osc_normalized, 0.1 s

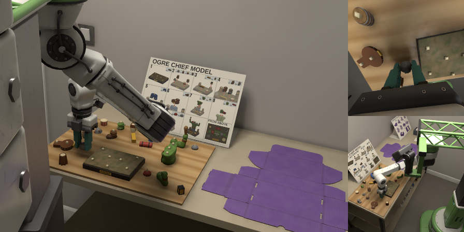R 663 21 896, 0 0 -100, -37 -93 0, 31. Base. Camera -626 -253 1651, 90 -3 -43, 0 -100 7

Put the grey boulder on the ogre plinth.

[-0.017, -0.013, 0.024, -0.003, -0.006, 0.182, 0.42, 0.000, 0.000, 0.000]
